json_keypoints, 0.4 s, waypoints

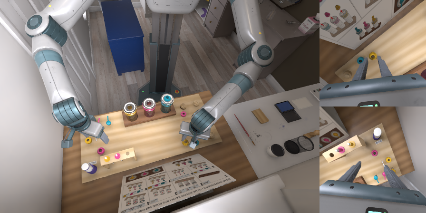R 699 -354 988, 0 0 -100, -33 -94 -1, 88. L 688 91 903, -1 0 -100, -26 -97 0, 37. Base. Camera 911 -105 1656, -49 6 -87, 2 100 5
{"right": {"points": [698.7, -355.0, 1108.0, 717.0, -303.3, 988.3, 681.1, -405.7, 987.7]}, "left": {"points": [688.4, 91.2, 1023.1, 680.3, 63.5, 903.2, 695.1, 118.8, 903.1]}, "base": [0.0, 0.0, 0.000]}

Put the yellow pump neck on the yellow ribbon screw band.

{"right": {"points": [698.9, -355.2, 1108.0, 717.2, -303.4, 988.3, 681.3, -405.8, 987.7]}, "left": {"points": [688.1, 90.8, 983.1, 680.3, 63.1, 863.2, 695.1, 118.5, 863.1]}, "base": [0.0, -0.1, 0.000]}
